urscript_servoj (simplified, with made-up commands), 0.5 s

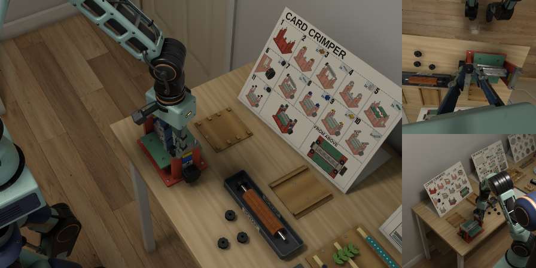R joints -15 26 -40 120 26 42 120, 416 -132 145, 1 0 -100, -32 95 0, 24. Torso joints 376. Base. Camera 63 -766 1104, 35 51 -78, 83 -56 1
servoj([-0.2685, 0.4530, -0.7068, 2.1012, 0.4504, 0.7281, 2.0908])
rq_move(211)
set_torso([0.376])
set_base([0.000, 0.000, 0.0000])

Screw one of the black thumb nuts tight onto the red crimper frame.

servoj([-0.2598, 0.4516, -0.6962, 2.1012, 0.4451, 0.7250, 2.0621])
rq_move(183)
set_base([0.000, 0.000, 0.0003])
